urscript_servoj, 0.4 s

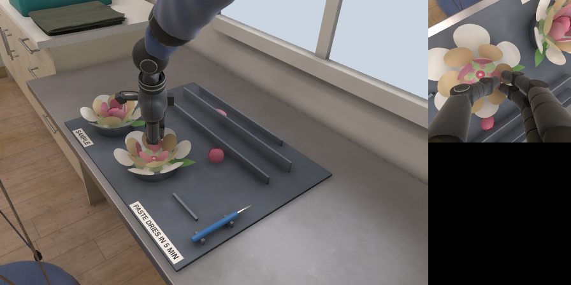R joints 70 76 -120 127 -33 -28 86, 440 -374 86, 18 20 -96, 78 57 27, 0, tips 0 -11 176, 15 12 178, -15 8 178. Torso joints 922. Base. Camera -132 -900 634, 69 41 -60, 53 -85 3
servoj([1.2303, 1.3227, -2.0892, 2.2156, -0.5686, -0.4908, 1.4943])
rq_move(255)
set_thumb([0.000, -0.011, 0.176])
set_index([0.015, 0.012, 0.178])
set_middle([-0.015, 0.008, 0.178])
set_torso([0.922])
set_base([0.000, 0.000, 0.0000])

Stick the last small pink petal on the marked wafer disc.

rq_move(248)
set_thumb([0.000, -0.013, 0.176])
set_index([0.015, 0.014, 0.178])
set_middle([-0.015, 0.013, 0.178])
set_base([0.000, 0.000, -0.0002])
